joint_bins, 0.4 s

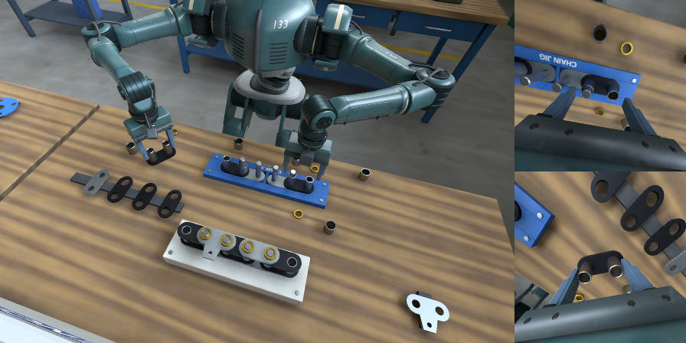R joints 86 46 -84 101 -92 93 0, 467 -200 84, 0 1 -100, 82 -57 -1, 74. L joints 93 54 -93 112 -88 89 -121, 422 223 89, 0 0 -100, -1 100 0, 84. Torso joints 375. Base. Camera 908 215 673, -60 -15 -78, -29 96 4

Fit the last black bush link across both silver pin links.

143 70 128 119 139 136 246 146 141 162 128 161 137 135 127 155 128 128 128 128
